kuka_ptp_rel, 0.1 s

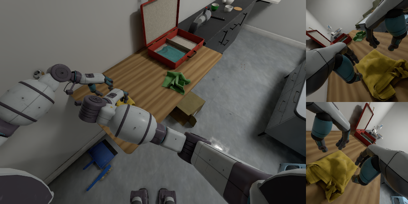R joints 38 -1 -68 104 -22 -114 81, 510 189 107, 16 -5 -99, 89 -42 16, 41, tips 22 27 153, 30 89 155, 6 89 155. L joints 27 54 -26 101 86 -57 -42, 607 292 106, 6 -15 -99, -52 84 -16, 42, tips 22 -27 153, 30 -89 155, 6 -89 155. Torso joints 560. Base. Head 0 56. Camera 111 0 728, 56 0 -83, 0 -100 0

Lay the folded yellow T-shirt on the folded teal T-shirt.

R: PTP_REL {A1 0.01, A2 0.62, A3 1.53, A4 0.30, A5 1.34, A6 0.75, A7 -0.60}
R: GRIP(40.7)
L: PTP_REL {A1 2.31, A2 -1.23, A3 -1.45, A4 -0.91, A5 -1.66, A6 -1.85, A7 1.74}
L: GRIP(41.4)
